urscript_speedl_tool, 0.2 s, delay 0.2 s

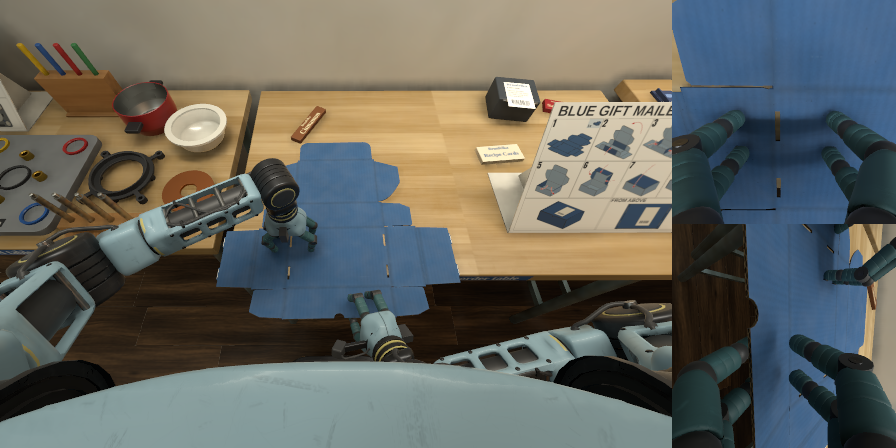R 50 599 150, -27 63 73, -1 -76 65, 22, tips 18 -26 132, 19 12 131, -19 12 131, -19 -22 132. L -105 615 302, 0 100 0, 100 0 1, 70, tips 18 44 132, 19 -42 132, -19 -41 132, -19 44 132. Base. Head 0 60. Camera 632, 0 87 49, 100 0 0

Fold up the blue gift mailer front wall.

speedl(in_tool([0.000, 0.028, 0.000, 0.57, 0.01, 0.15]), a=5) # right
rq_move(237) # right
set_thumb([0.000, 0.026, -0.004]) # right
set_index([0.000, -0.022, -0.011]) # right
set_middle([0.000, -0.022, -0.011]) # right
set_ring([0.000, 0.037, -0.013]) # right
speedl(in_tool([0.000, 0.000, 0.000, 0.00, 0.00, 0.00]), a=5) # left
rq_move(73) # left
set_thumb([0.000, 0.011, -0.001]) # left
set_index([0.000, -0.016, -0.001]) # left
set_middle([0.000, -0.011, -0.001]) # left
set_ring([0.000, 0.011, -0.001]) # left
set_base([0.000, 0.000, 0.00])
set_head([0.00, 0.00])
